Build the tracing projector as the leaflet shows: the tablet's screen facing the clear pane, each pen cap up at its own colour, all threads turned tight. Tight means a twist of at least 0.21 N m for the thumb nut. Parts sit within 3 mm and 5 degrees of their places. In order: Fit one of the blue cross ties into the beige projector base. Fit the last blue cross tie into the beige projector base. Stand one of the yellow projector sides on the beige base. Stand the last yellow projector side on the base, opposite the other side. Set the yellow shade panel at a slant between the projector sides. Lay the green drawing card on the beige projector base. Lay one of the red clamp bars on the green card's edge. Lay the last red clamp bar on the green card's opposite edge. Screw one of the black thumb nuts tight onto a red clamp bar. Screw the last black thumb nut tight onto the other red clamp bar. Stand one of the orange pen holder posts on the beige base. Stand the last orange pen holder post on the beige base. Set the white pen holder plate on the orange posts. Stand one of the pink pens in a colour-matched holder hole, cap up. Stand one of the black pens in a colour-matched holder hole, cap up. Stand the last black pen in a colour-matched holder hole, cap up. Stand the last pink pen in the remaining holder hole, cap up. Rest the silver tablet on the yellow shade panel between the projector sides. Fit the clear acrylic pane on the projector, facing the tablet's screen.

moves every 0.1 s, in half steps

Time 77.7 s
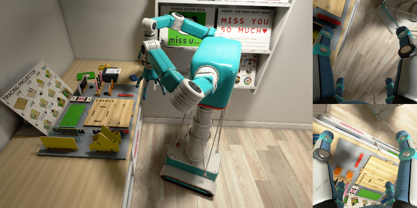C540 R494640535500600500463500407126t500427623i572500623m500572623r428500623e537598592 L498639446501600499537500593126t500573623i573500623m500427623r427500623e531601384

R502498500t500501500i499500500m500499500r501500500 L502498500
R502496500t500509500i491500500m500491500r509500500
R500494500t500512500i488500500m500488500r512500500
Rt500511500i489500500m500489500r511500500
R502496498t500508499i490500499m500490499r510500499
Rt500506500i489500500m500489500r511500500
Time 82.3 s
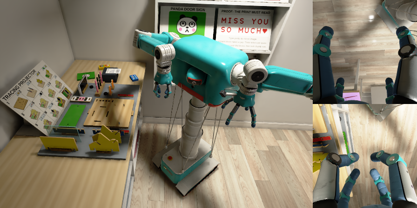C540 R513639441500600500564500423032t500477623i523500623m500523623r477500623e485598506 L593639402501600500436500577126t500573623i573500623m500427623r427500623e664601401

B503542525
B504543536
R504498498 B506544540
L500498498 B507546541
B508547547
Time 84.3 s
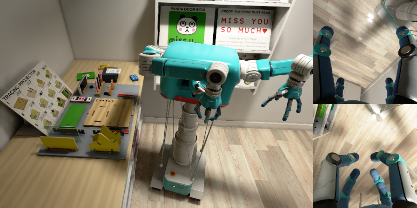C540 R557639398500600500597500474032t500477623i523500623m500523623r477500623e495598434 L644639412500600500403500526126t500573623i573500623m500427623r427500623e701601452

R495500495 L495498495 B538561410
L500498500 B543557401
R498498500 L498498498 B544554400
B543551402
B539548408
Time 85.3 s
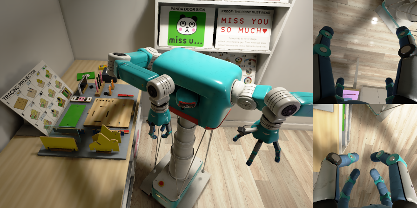C540 R506639378500600500579500438032t500477623i523500623m500523623r477500623e464598437 L593639357501600501422500562126t500573623i573500623m500427623r427500623e661600371

R500498502
L504498502
R506498501
hold
hold
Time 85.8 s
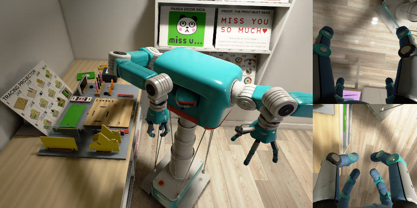C540 R507639379500600500579500438032t500477623i523500623m500523623r477500623e465598437 L593639358501600501421500562126t500573623i573500623m500427623r427500623e662601372

hold
hold
hold
R502494502 L502494502 B500500500
R502486502e498506496 L502486502e500490500
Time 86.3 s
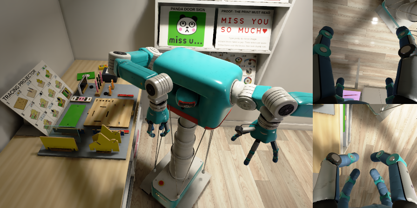C540 R507639379500600500579500438032t500477623i523500623m500523623r477500623e464598437 L593639357501600500422500562126t500573623i573500623m500427623r427500623e661601371

R502474500e499504492 L500474500e500476500
R500460502e499492492 L502460502e502464500
R502450504e503482494 L503452504e502458500
R502442500e507474495 L502442502e500452502
R502448500e507472495 L502448500e500454502
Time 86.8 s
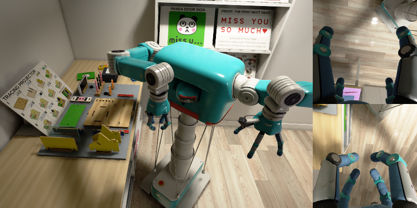C540 R507628379500600500579500438032t500477623i523500623m500523623r477500623e465595435 L593628357501600501422500562126t500573623i573500623m500427623r427500623e661591371

R502456502e502472496 L502456502e502458502
R502458502e502472498 L502458502e502458502
R502460502e502474498 L502460502e500458502
R500460500e500472498 L500458500e500458502
R500460502e500472498 L498460500e500456502
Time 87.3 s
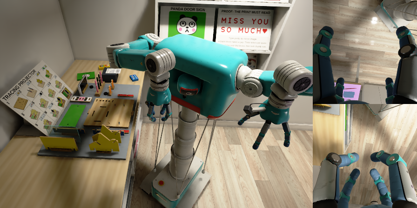C540 R507617379501600500579500439032t500477623i523500623m500523623r477500623e466587434 L593617358501600501422500562126t500573623i573500623m500427623r427500623e662579372

R500460502e500472498 L500460502e500458500
R500454502e502468498 L502456502e500456500
R502452500e502468498 L500452500e500454500
R502458502e502470496 L500456502e500456500
R502458502e502472496 L500456502e500458500
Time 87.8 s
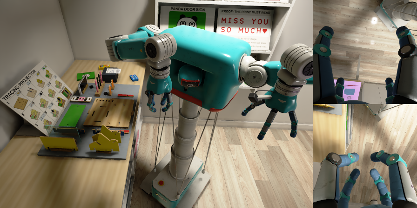C540 R507606379500600500579500439032t500477623i523500623m500523623r477500623e467579434 L593606357501600501422500562126t500573623i573500623m500427623r427500623e662567373

R500462500e502476496 L502464502e502464498
R500472500e500484496 L502472500e502472496
R502486502e500498498
Re500506500 L500494500
hold
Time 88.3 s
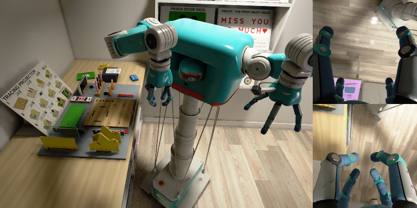C540 R507601379500600500579500439032t500477623i523500623m500523623r477500623e467576433 L593601357501600501422500562126t500573623i573500623m500427623r427500623e662561372

hold
hold
R484512518e468502514
R465532538e434504532
R449552556e409496552
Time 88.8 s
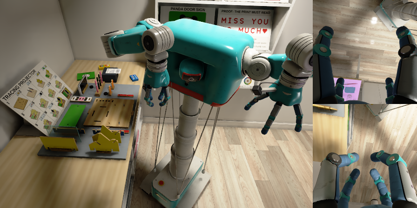C540 R503604382500600500579500439032t500477623i523500623m500523623r477500623e461576436 L593600357501600501422500562126t500573623i573500623m500427623r427500623e662561372

R440564567e404492563
R437570571e410512566
R439574569
R440576565501506510500
R440578561500512520500
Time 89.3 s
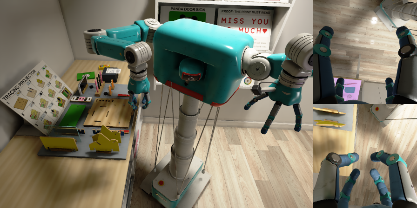C540 R487624400497600500578502437032t500477623i523500623m500523623r477500623e439581452 L593600357501600501422500562126t500573623i573500623m500427623r427500623e662561372

R442580560499514526500
R443582558499514528500
R443584556498510520500
R441586551499504508500
R442592549
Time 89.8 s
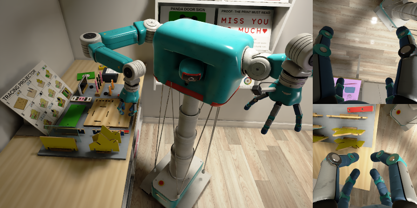C540 R470648415479598500570514430032t500477623i523500623m500523623r477500623e429591465 L593600357501600501422500562126t500573623i573500623m500427623r427500623e662561372

R444592546
R447596540
R452594534
R461580525
R472560519
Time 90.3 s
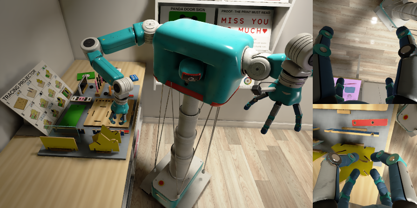C540 R456673425479598500569515430032t500477623i523500623m500523623r477500623e424603480 L593600357501600501422500562126t500573623i573500623m500427623r427500623e662561372

R485532508
hold
hold
hold
R497500524500502500500
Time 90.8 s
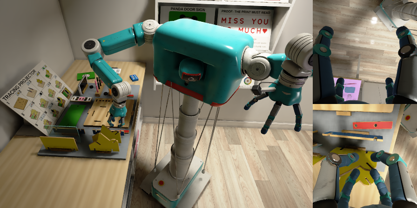C540 R454677426479598500570515430032t500477623i523500623m500523623r477500623e424605482 L593600357501600501422500562126t500573623i573500623m500427623r427500623e662561372

R493506543500504500500
R486514547498504500500
R482524534498504500500
R478540515
R476552499500502500500
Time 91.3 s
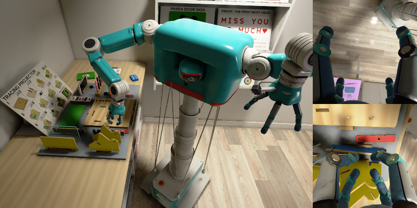C540 R450683435479598500567514427032t500477623i523500623m500523623r477500623e422607490 L593600358501600501422500562126t500573623i573500623m500427623r427500623e662561372

R479554491
R483550490
R489540493
R492532497
R494526499
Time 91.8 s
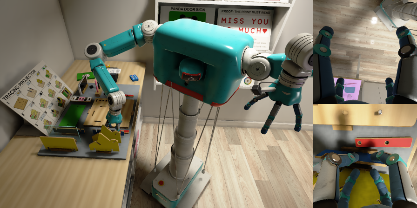C540 R446696432479598500567514427032t500477623i523500623m500523623r477500623e424614490 L593600357501600501422500562126t500573623i573500623m500427623r427500623e662561372

R496524502
R498518502
R498510500
hold
R500500500
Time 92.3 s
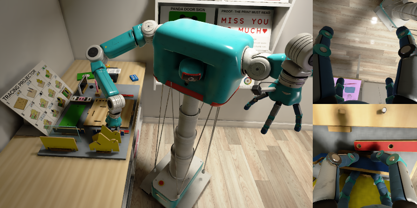C540 R445701432479598500567514427032t500477623i523500623m500523623r477500623e425616489 L593600357501600501422500562126t500573623i573500623m500427623r427500623e662561372

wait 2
Rt500503500i496500500m500496500r504500500
Rt500504500i495500500m500495500r505500500
Rt500504500i495500500m500495500r505500500
Rt500504500i495500500m500495500r505500500
Rt500504500i495500500m500495500r505500500
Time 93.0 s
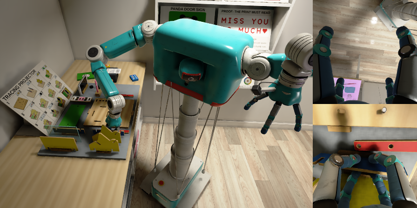C540 R445701432479598500567514427023t500481623i518500623m500518623r482500623e425616489 L593600357501600501422500562126t500573623i573500623m500427623r427500623e662561372

Rt500504500i495500500m500495500r505500500
Rt500504500i495500500m500495500r505500500
Rt500504501i494500500m500494500r506500500
Rt500504501i494500500m500494500r506500500
Rt500505500i499500499m500498499r506500499
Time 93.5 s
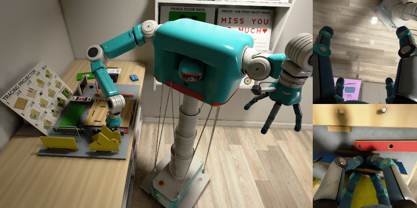C540 R445701432479598500567514427011t500487624i512500624m500512624r488500624e425616489 L593600357501600501422500562126t500573623i573500623m500427623r427500623e662561372

Rt500504497i492500496m500493496r507500496
R500498502t500512492i480500488m500481488r519500488
Rt500519487i470500479m500471479r528500479
Rt500521486i469500476m500470477r530500476
Rt500519487r529500477
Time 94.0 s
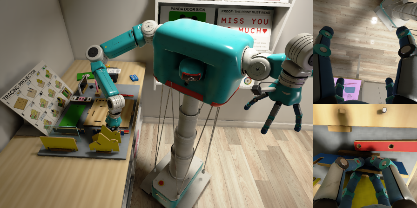C540 R445701432479598499567514427006t500490622i510500623m500509623r491500623e425616489 L593600357501600501422500562126t500573623i573500623m500427623r427500623e662561372

hold
hold
R500464502500504500500
R498430504498512500500
R490406513498536496500
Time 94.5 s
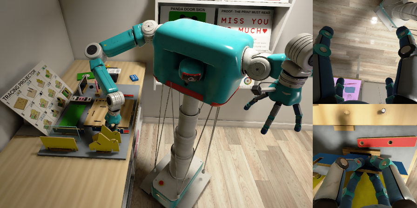C540 R444694432480598500564513424005t500490622i510500623m500509623r491500623e423612491 L593600357501600501422500562126t500573623i573500623m500427623r427500623e662561372

R481400524497560494500
R471406541497572494500
R467426558499574494500
R465454572501574494500e490462569
R464480580502576496500e495470572
